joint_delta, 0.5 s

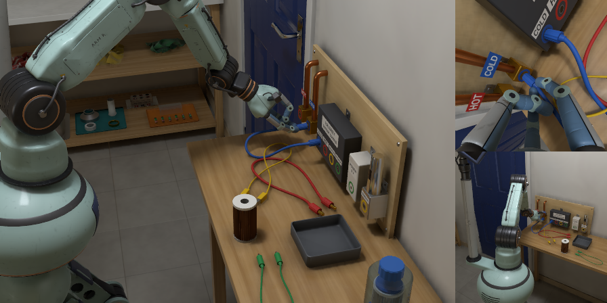R joints -16 43 102 61 -34 139, 641 67 82, 72 -28 -63, -64 9 -77, 19, tips 0 26 110, 13 9 151, -6 10 150. Torso joints 277. Base. Camera -29 -1247 920, 28 80 -53, 93 -35 -3

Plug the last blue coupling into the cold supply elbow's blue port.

R508509473505505485486t500500500i488492494m508489495 B500500500
